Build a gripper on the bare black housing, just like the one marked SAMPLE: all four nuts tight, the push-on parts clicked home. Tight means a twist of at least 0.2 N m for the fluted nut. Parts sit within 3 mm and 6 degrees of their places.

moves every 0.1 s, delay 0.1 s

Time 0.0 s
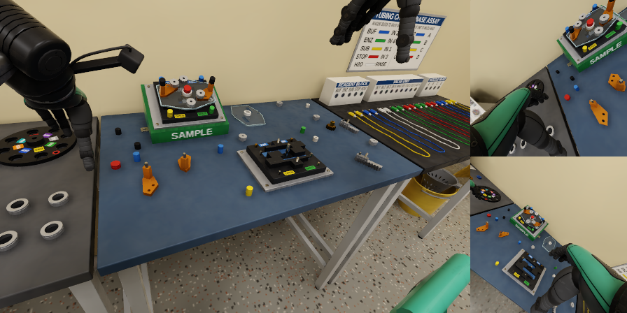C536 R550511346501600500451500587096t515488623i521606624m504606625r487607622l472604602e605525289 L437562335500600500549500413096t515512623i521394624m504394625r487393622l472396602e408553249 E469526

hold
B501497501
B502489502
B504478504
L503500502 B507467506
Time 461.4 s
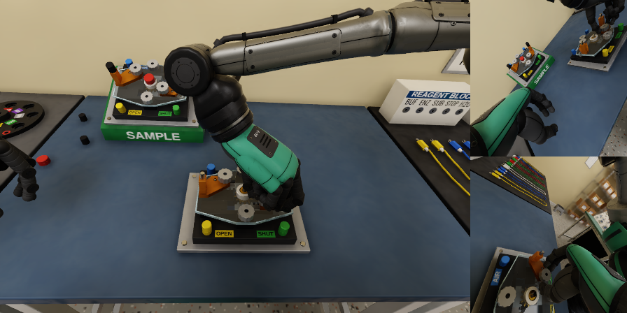C543 R514573304504600498591496459029t515524624i524569625m506569625r490540566l479539558e566507301 L425565294500600500458500409021t515472625i524435626m506436626r490460566l478461560e374554209 E484532

hold
Rl500500501
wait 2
R501499500500501501500t500504500i500496500m500496500
R501499500500502500500
R500500500500504500500t500504500i500496500m500496500
R500500500500508500500t500504500i499499500e501498499
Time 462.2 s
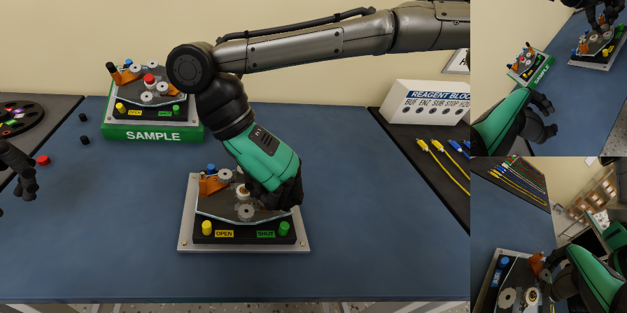C543 R514573304504600498590496457023t515527624i524566625m506566625r490540566l479539559e567507301 L425565294500600500458500409021t515472625i524435626m506436626r490460566l478461560e374554209 E484532

R500500500500521500500t501516495i499493498m500493497r500501498l500500498
R500500501501535500500t503527490i498487496m499488495r500500497
R501500501500549500500m499488495r500500497l501500497e520504496
R501499500500558500500t503523492i498487496m499487495r500500497
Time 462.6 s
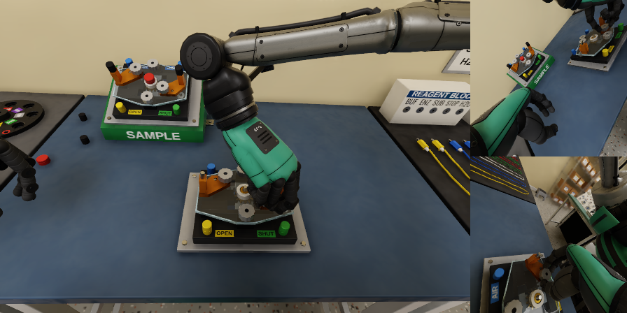C543 R514573304503600498570496428018t514532623i524565625m506564625r490540564l478539558e569507300 L425565294500600500458500409021t515472625i524435626m506436626r490460566l478461560e374554209 E484532

R501499500500562500500t503521493i498488497m500488496r500500497l501501498e536503488
R501499500500559500500t503518494i498490497m500490496r500500497l501501498
R501499499500538501500t504516495i499493498m500493497r500500497l500500498
Rt505512497i499495499m500494498l500500498
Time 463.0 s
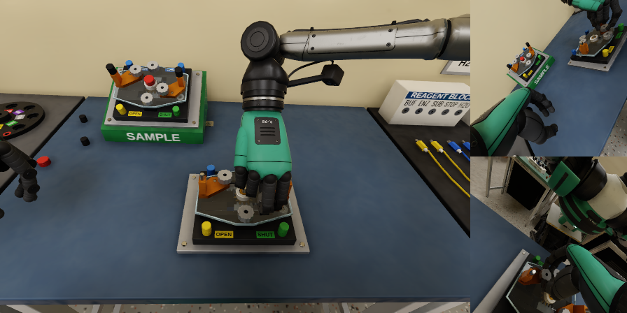C543 R514574304501600497494497400018t512531624i524564625m506564625r490540560l479540555e582510296 L425565294500600500458500409021t515472625i524435626m506436626r490460566l478461560e374554209 E484532

R499499500500503500500t506509498i499497499m500495498r500501497l500500498
R499499500t507508498m500496498l500501498
R500500500500500500500t506506499i499498499m500497499
R501500499t504504499i499498499m500498499
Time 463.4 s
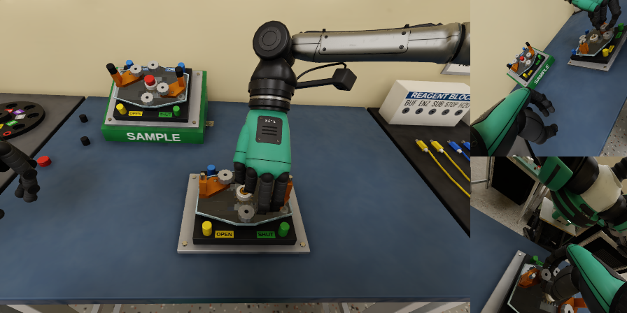C543 R514574304501600496489497401019t514530624i524565625m506564624r490541557l479541552e585511295 L425565294500600500458500409021t515472625i524435626m506436626r490460566l478461560e374554209 E484532

R501500499500498500500t500502500i500499500m500500501
R501500499500495500500t499500500i501500500m500501500r500500501l500499501
R501500500500489500500t499499500i500501500m500502500e491496503
R501500500500480500500t499499500i500502500m500503500
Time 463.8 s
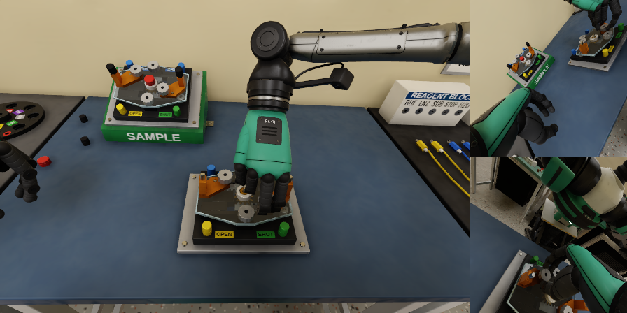C543 R514574304501600496494496400022t513528624i524566625m506565625r490541558l478540552e584511295 L425565294500600500458500409021t515472625i524435626m506436626r490460566l478461560e374554209 E484532

R500500500500463500500t500498499i500503500m500503500e475496510
R499500500500448500500t500497499m500503500e466495512
R498500500500439500500t500498500
R498500499500441500500t501498500r500500502l501500502e471495507
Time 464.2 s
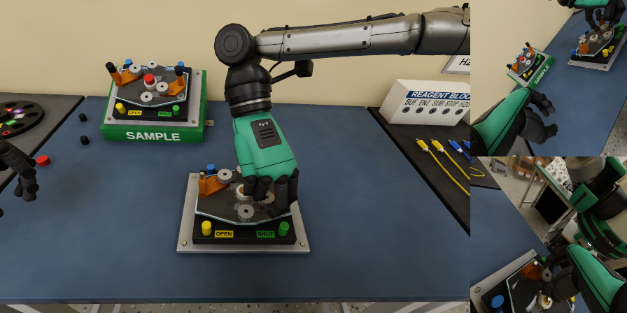C543 R514574304502600497548496413028t513526624i524569625m506569625r490541558l478540553e575509299 L425565294500600500458500409021t515472625i524435626m506436626r490460566l478461560e374554209 E484532

R499500499500462499500r500499504l501499504
R500499500500484499500t502499500r500499504
Rr500498503l500499504
Ri499501500r500500502l500500502
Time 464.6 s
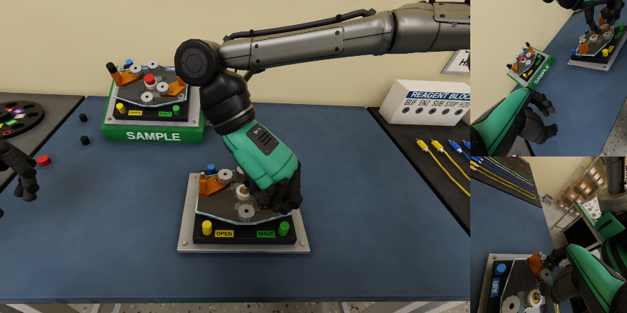C543 R514574304503600498582496443029t514524624i524569625m506569625r491540562l479539557e568507301 L425565294500600500458500409021t515472625i524435626m506436626r490460566l478461560e374554209 E484532

Rt501502500i499498500m500498500r499501504l500500502
R500500499t500507500i500496500m500496500
R501500499501501500500t500509500i500496500m500496500l500500501
Rt500503500i500496500m500496500
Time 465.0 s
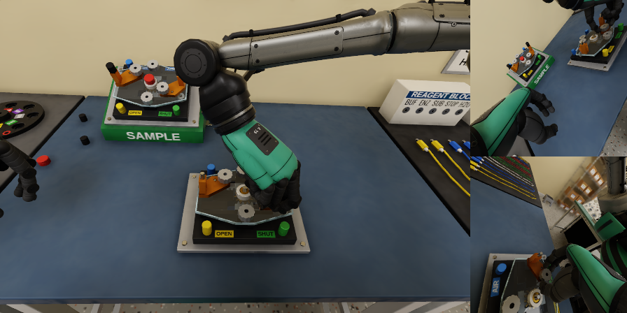C543 R514574304504600498582496443023t515528624i524566625m506567625r490540566l479539559e568507301 L425565294500600500458500409021t515472625i524435626m506436626r490460566l478461560e374554209 E484532

R501500500500502500500t500497500i500495500m500496500
R500500500500503500500t501508498i499497499m500497499r500500499
R500500500500505500500t503527491i498490497m500490496r500500497l501501498
R500500500500513500500t506541481i497483493m499483492
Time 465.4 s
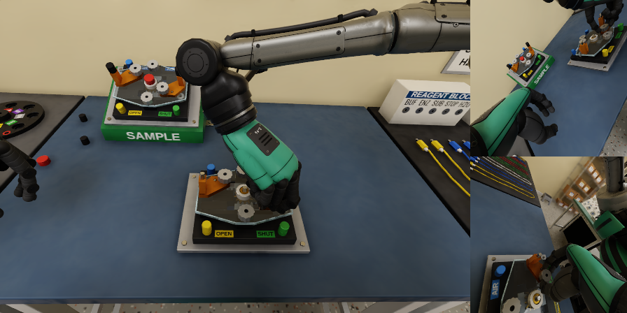C543 R514574304504600498580496440021t514528624i524564625m506564625r490540566l478539559e568507301 L425565294500600500458500409021t515472625i524435626m506436626r490460566l478461560e374554209 E484532

R501500500500522500500t507543478i497480492m499480490r500500497l501500497e509501498
R502500500500526500500t507542478i497478491m499479489r500500497l501500498
R501499500500527501500m499478489l500500498
R501499499500527501500t509540479i497480492r500500497l500500498e514502496
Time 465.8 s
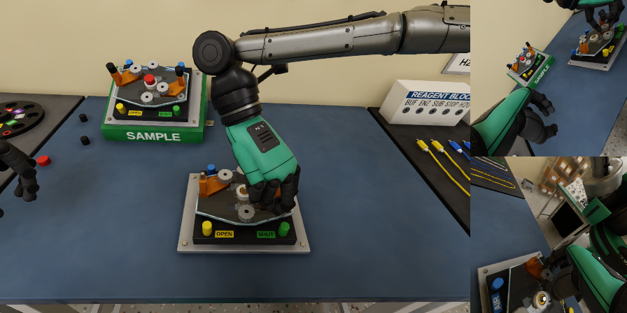C543 R514574304503600498559496419017t511532623i524562625m506565625r490540562l479540556e571508300 L425565294500600500458500409021t515472625i524435626m506436626r490460566l478461560e374554209 E484532

R501499499500527500500t511537482i496482493m500480490l500500498
R501499499499527500500t512534484i496483493m504485492r500501497l500501498
R501499499500528500500t513531487i496484494m505487494r500501497l500501498e518500493
R502499499500528500500t513529488i496485494m503488494l500501498
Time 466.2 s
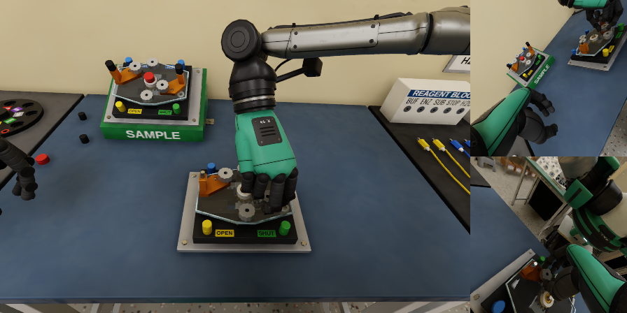C543 R514573304502600496525496403014t509533623i525563625m503562624r490541559l478540553e577509298 L425564294500600500458500409021t515472625i524435626m506436626r490460566l478461560e374554209 E484532

R502499499500525500500t513527489i496486495r500501498l500501498
R503500500500516500500t514526490m500489495
R503500500500507500500t515525491i497487496m500490496r500501499
Rt516524491r500501499
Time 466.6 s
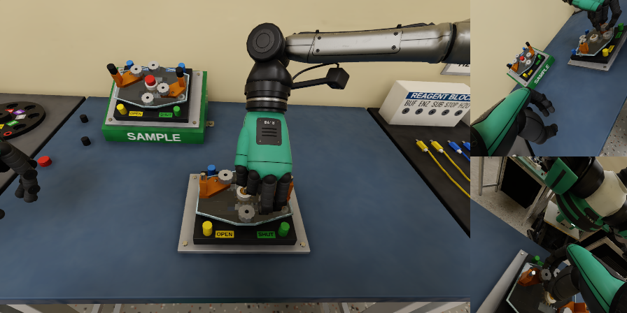C543 R514574304501600496496496400015t507532623i524563625m506562624r490542557l478542551e584510296 L425565294500600500458500409021t515472625i524435626m506436626r490460566l478461560e374554209 E484532

Rm500491496
Rt513518495i498490497m499493497
R502500500500498500500t504506499i500497499m500497499
R502500500500496500500t500499500i500501500m500501500
R502500500500494500500t500499500
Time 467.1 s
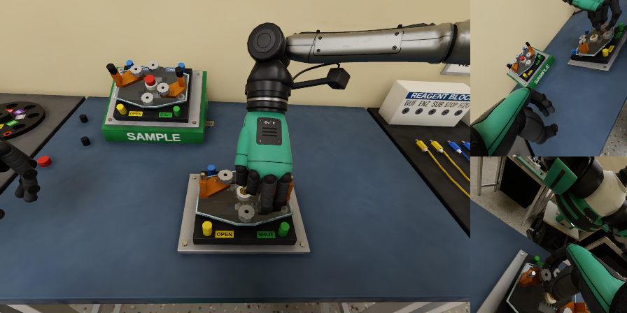C543 R514574304501600496497496400017t507531623i524563625m506563624r490542556l478542551e584511296 L425565294500600500458500409021t515472625i524435626m506436626r490460566l478461560e374554209 E484532

R502500500501490500500t501499500i500502500m500502500
R501500500501474500500t501499500i500502500m500502500e483495506
R500500500500456500500t503494500i500505500m500505500r500499502l500499501
R499499500500444500500t506494500i500504500m500505500r500497503e467493510
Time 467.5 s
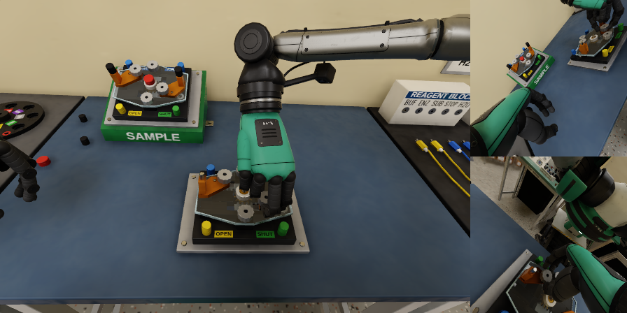C543 R514574304501600497523497403023t507528623i524566625m506566625r490542556l478542551e580510297 L425565294500600500458500409021t515472625i524435626m506436626r490460566l478461560e374554209 E484532

R499499500500443500500t508495501i500502500m500503500r500499506l501498505
R499499500500462500500t505499501r500499504l501499504
R500499499500484499500
Rr500500502l500500502
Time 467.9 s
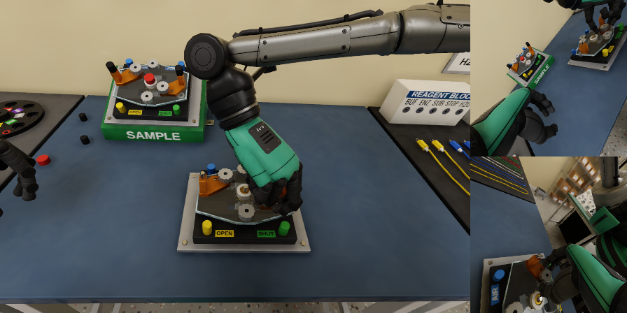C543 R514574304503600497576496435031t514523624i524569625m506570625r490540562l478540556e570508301 L425565294500600500458500409021t515472625i524435626m506436626r490460566l478461560e374554209 E484532

R500500500t501501500r500500502
Rt501503500i500498500m500498500r500500504l501499504
Rt501505500i500495500m500492500
R500500500500501500500t500505500m500491500
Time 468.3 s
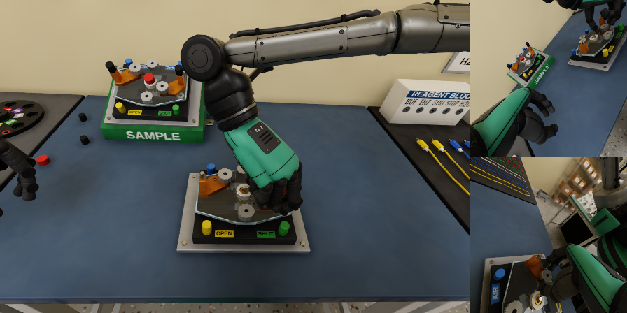C543 R514574304504600498576496436028t515525624i524568625m506569625r490540565l479539559e569508301 L425565294500600500458500409021t515472625i524435626m506436626r490460566l478461560e374554209 E484532

Rt500504500i500495500m500496500e500497499
R501500500500502501500t500499500i500495500m500501500
R500500500500503500500t501517495i499493498m500493497r500500499l500501499
R500500500500505500500t503532487i498487495m499484493r500500497l500500497
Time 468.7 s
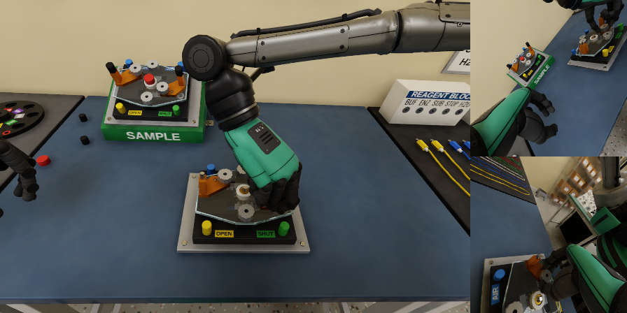C543 R514574304503600498575496434022t515527625i524563626m506565625r490540566l479539560e569507301 L425565294500600500458500409021t515472625i524435626m506436626r490460566l478461560e374554209 E484532

R500500500500511500500t504532487i498487495l501500497
R501499500500519500500t504531488i497486495m499483493r500500497l501500497
R501499499500523500500t503529488m500482492r500500497l501501497e510500497
R500499499500523500500t503530487m500481491r500500497
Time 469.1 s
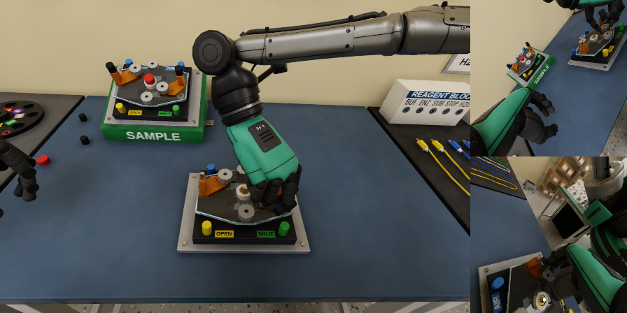C543 R514574304503600497561496421016t515531624i524560625m505565626r490540562l479539556e571508300 L425565294500600500458500409021t515472625i524435626m506436626r490460566l478461560e374554209 E484532

R499499499500523500500t505533485i498487495m499479490r500500497l500500498
R499500499500524500500t507535484i498487494m498478489r500500497l500500498
R499500499500524500500t508534485i498487495l500500498e515502495
R499499498500522500500t509532486i497488495m502479490r500501498l500501498
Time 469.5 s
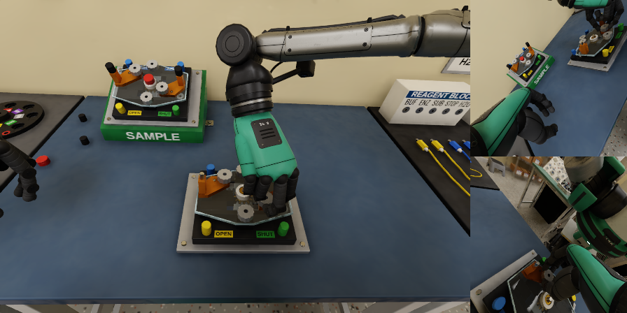C543 R514574304502600497533496406015t511532623i524559624m503565625r491540559l479540553e576509299 L425565294500600500458500409021t515472625i524435626m506436626r490460566l478461560e374554209 E484532

R499499498500515500500t510530488i497489496m503480491
Rt510529488i497490496m502480491r499501499
Rt510528489m499481492r499501499l500501499
Rt510527490i497490496m500483492
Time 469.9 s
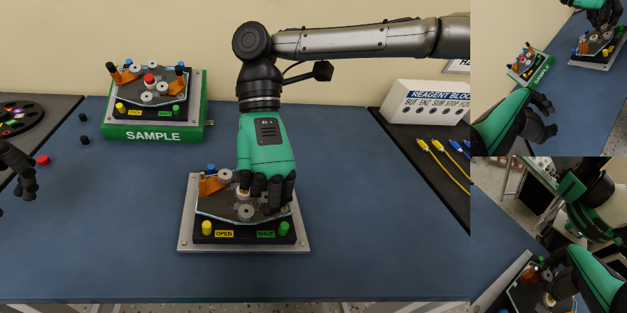C543 R514574304502600496516496401017t511531624i524560625m506565626r490541557l479540552e580510297 L425565294500600500458500409021t515472625i524435626m506436626r490460566l478461560e374554209 E484532

R500499499500500501500t508520493i498492497m500487494
R500499499500499501500t502507498i499497499m500495498
R499499499500497500500t499500500i501500500m500501500r500500501l500499501
R499499500500495500500t499500500i500501500m500502500
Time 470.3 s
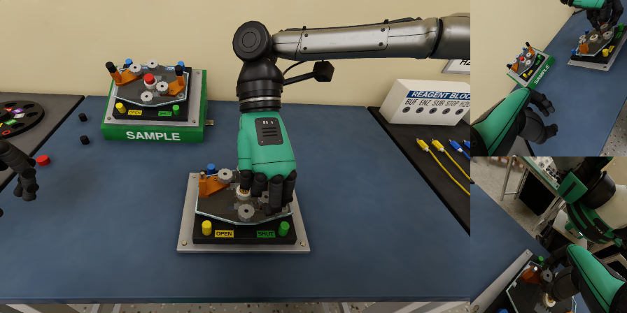C543 R514574304501600496518496402019t511529624i524561625m506564626r490541557l478541551e580510297 L425565294500600500458500409021t515472625i524435626m506436626r490460566l478461560e374554209 E484532

R499500500500492500500t500499500i500502500m500502500
R499500500500488500500i500502500m500503500e490497503
R499500500500481500500t501495500i500506500m500505500r500499501l501500501
R499499500500468500500t503496500i499507500m500503500r500499504l501499504e480494505
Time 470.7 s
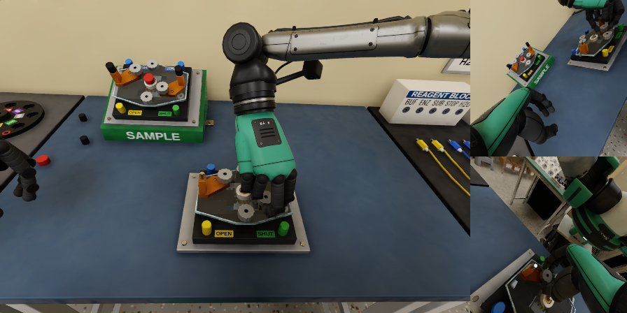C543 R514574304502600496531496405023t511527624i525564625m506568626r490541558l478540552e577510298 L425565294500600500458500409021t515472625i524435626m506436626r490460566l478461560e374554209 E484532

R499500499500459500500t503497500i499505500r500499504l500499503
R499499499500469500500t502500500
Rt501501500r500500502l500500502
R501500500r500500502
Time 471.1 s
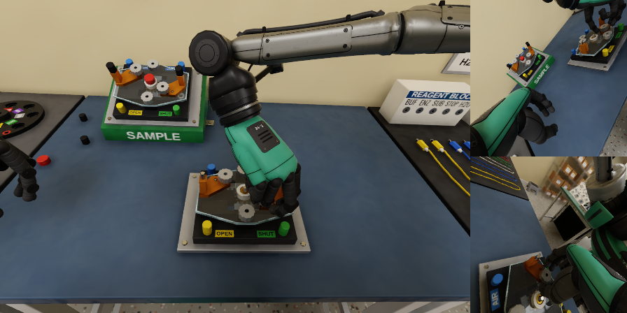C543 R514573304503600497569496428031t514524624i524570625m506570626r490540562l478539555e571508300 L425565294500600500458500409021t515472625i524435626m506436626r490460566l478461560e374554209 E484532

Rm500499500r500500502
Rr500500502l501500502
Rr500500502
Rt501505501i500496501m500494500r500500502l500500502
Rt501509501i500491501
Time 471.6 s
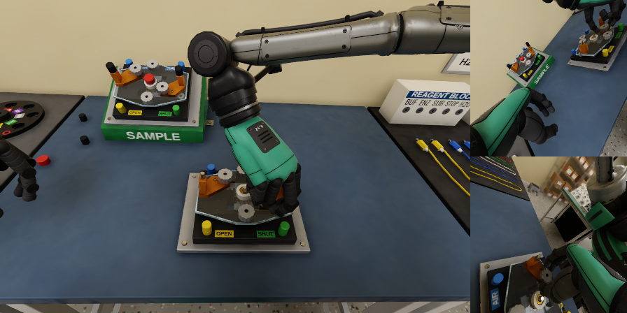C543 R514574304503600497569496428030t514524624i524570625m506569626r490540565l479539558e570508300 L425565294500600500458500409021t515472625i524435626m506436626r490460566l478461560e374554209 E484532

Rt501504500i500496500m500494499l500500501
R501500500501501500500i500496499m500498499
R501500500501503500500t502517494i499493497m500491496r500500499l501500499
R501500500500504500500t504532487i498486495m499485493r500500497l501500497
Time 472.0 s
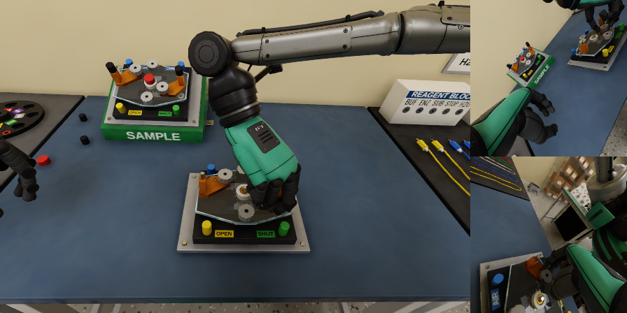C543 R514574304503600498568497427021t515527625i524564625m506564625r490540566l478539560e570508300 L425565294500600500458500409021t515472625i524435626m506436626r490460566l478461560e374554209 E484532

R501499500500509500500t505538483i497483494m499482492e502499499
R501499499500518500500t505533486i497485495m499483493r500500497l501500497
R501499499500525500500t507537483i497483494m500481491r500500497
R501499499499528500500t509539481i497482493m500479489l500500498e513502496
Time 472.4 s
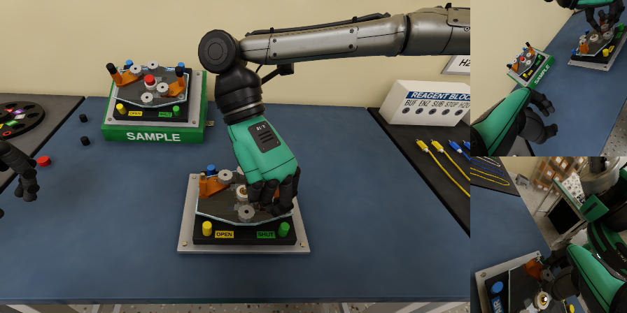C543 R514574304502600498554497416017t511530624i523562625m506565626r490540562l479539556e572509300 L425565294500600500458500409021t515472625i524435626m506436626r490460566l478461560e374554209 E484532

R500499499500529500500t510538481i498484493r500500497l500500498
R499499499500529500500t509535484i498488495m497480490l500500498
R500499499500529500500t510532487i498490497m495482492r500501497l500501498e520501492
R500499499500529500500t512529488i497492497m496482492l500501498
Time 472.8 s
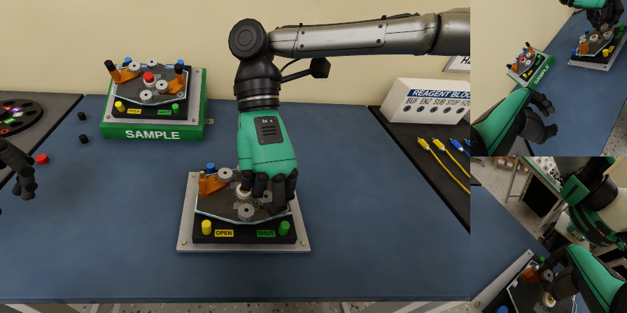C543 R515573304502600496517496401016t509531623i524559624m508566626r490540559l479539554e579509297 L425564294500600500458500409021t515472625i524435626m506436626r490460566l478461560e374554209 E484532

R499499498500523500500t513527490i498493498m499481492
Rt514525491m500482492r500501499l500501499
Rt509523492i498495498l500501499
Rt499517493
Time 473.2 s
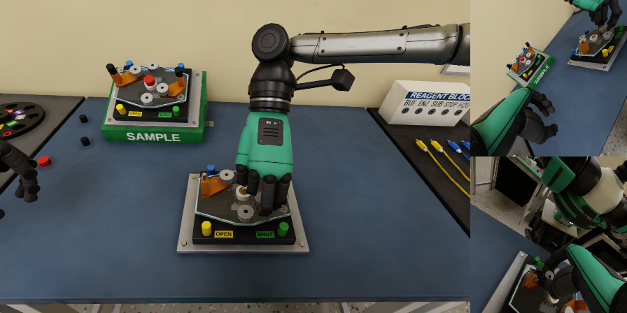C543 R514574304501600496492496400003t524540621i523555623m506563625r490541557l478541552e585511295 L425565294500600500458500409021t515472625i524435626m506436626r490460566l478461560e374554209 E484532

Rt493510497i499495499m499488496r499501499l500501499
R500499503t494504499i500495499m499491497r499501500l500501500
Rt492494502i501502500m500498499r500500503l500499501
Rt491481504i501510501m501506500r500498508l500499504
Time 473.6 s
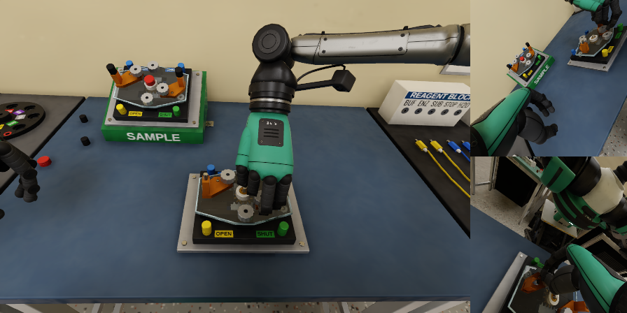C543 R514574304501600496491496400000t524547620i523557624m506561625r490542557l478542551e585511295 L425565294500600500458500409021t515472625i524435626m506436626r490460566l478461560e374554209 E484532

R499499503501499500500t491477504i501513501m501509500l501498505
Rt490473505m500509500
Rt489474504m500505501r500500502l500500502
Rt497493501m500501500r500500502l500500502
